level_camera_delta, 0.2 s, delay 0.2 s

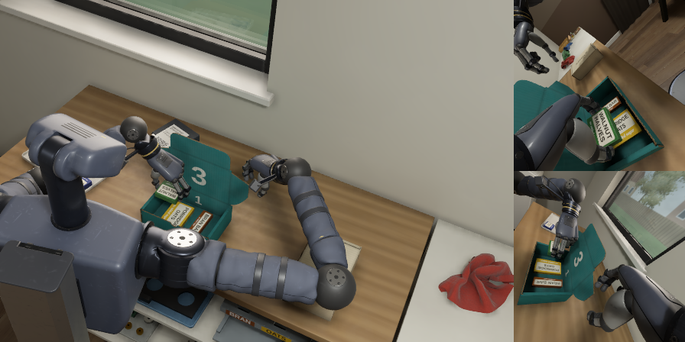R 89 1153 1121, -11 98 18, -51 -21 83, 45, tips 15 17 124, 24 77 125, 6 77 125, -10 40 66, -21 39 59. L -152 1260 1180, 4 99 10, -90 0 43, 65, tips 15 -7 124, 24 -87 125, 6 -87 125, -11 -43 56, -22 -42 51. Base. Camera 2160, 6 70 71, 100 -8 0

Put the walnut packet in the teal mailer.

R500500500500500500501t500500500m500500500r500500500l501500500 L523503495503500498486t500488500i499506500m500506499r500500500l501501501 B500500500
